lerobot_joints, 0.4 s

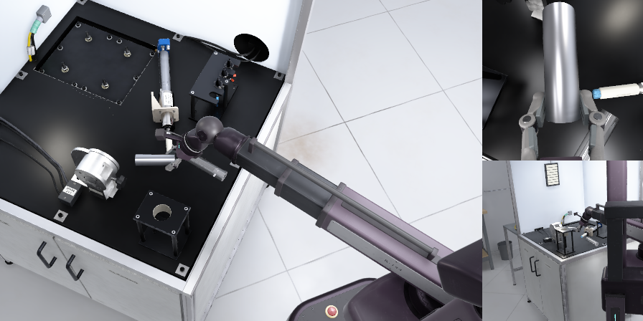R joints -34 109 109 23 -63 -42, 663 495 118, 18 54 -82, 94 -33 -1, 34. Torso joints 579. Camera -81 675 1487, 43 -24 -87, -37 -93 7
{"j1.pos": -34.1, "j2.pos": 108.7, "j3.pos": 108.7, "j4.pos": 22.5, "j5.pos": -63.1, "j6.pos": -41.9, "grip.pos": 48, "t1.pos": 579.2}

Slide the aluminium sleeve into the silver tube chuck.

{"j1.pos": -30.8, "j2.pos": 175.1, "j3.pos": 175.1, "j4.pos": 32.7, "j5.pos": -78.8, "j6.pos": -73.2, "grip.pos": 34, "t1.pos": 579.3}
